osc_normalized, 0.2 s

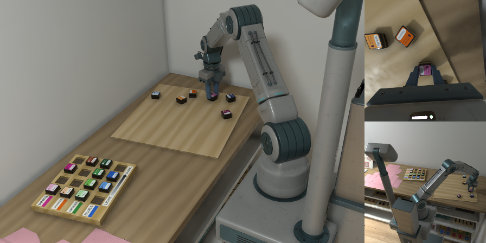R 504 -399 32, 0 -1 -100, -27 -96 1, 32. Base. Camera -219 945 877, 46 -70 -54, -85 -52 -5

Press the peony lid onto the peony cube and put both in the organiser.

[0.000, 0.000, 0.083, 0.000, 0.000, 0.000, 0.63, 0.000, 0.000, 0.000]
